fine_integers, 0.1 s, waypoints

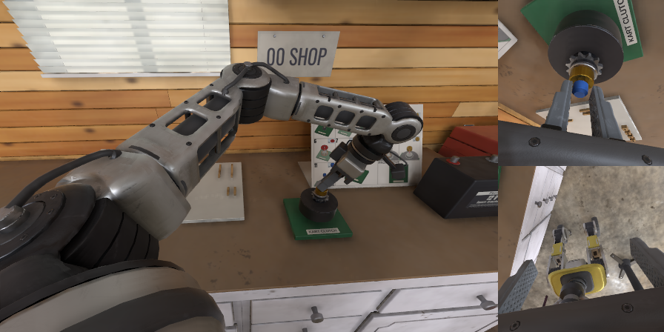R 325 -103 434, 0 0 -100, 0 -100 0, 110. L 504 240 140, -10 43 -90, -97 -24 0, 22. Base. Head 50 33. Camera 97 68 449, 54 64 -54, 77 -64 0
32540,-10345,43351,-31415,-2,-2,11000,50424,24023,13976,-22110,17329,5132,2187,0,0,0,8732,5747

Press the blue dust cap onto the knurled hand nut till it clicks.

32547,-10347,43314,-31416,-1,-1,11000,50448,23952,14442,-21998,17428,5213,4000,13,-9,-6,8647,5716
